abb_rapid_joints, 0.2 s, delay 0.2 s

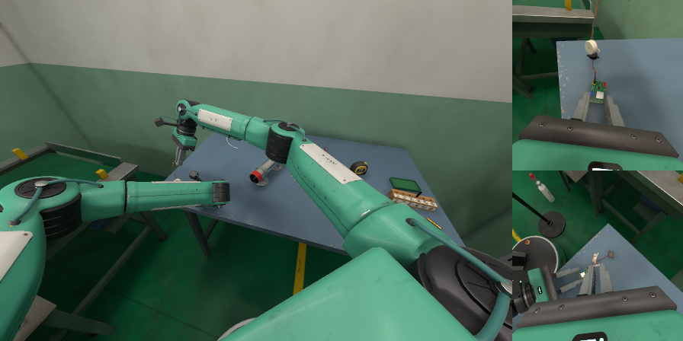R joints 87 8 -82 45 -73 82 112, 755 19 149, -12 45 -89, 97 24 -1, 9. L joints 88 1 -117 85 -138 88 123, 678 -10 17, 71 35 -61, 44 -90 0, 29. Torso joints 580. Camera 133 -36 578, 68 -32 -66, -42 -91 0
T_ROB_R: MoveAbsJ [86.5,7.5,-81.5,45.5,-72.7,82.4,112.5], vmax, fine, tool0;
T_ROB_R: g_MoveTo 9.1;
T_ROB_L: MoveAbsJ [87.6,1.5,-116.7,84.7,-138.3,88.2,123.2], vmax, fine, tool0;
T_ROB_L: g_MoveTo 28.9;
Set_torso [579.9];

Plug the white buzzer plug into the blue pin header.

T_ROB_R: MoveAbsJ [82.9,6.4,-82.8,46.2,-74.3,77.4,114.0], vmax, fine, tool0;
T_ROB_R: g_MoveTo 6.3;
T_ROB_L: g_MoveTo 21.6;
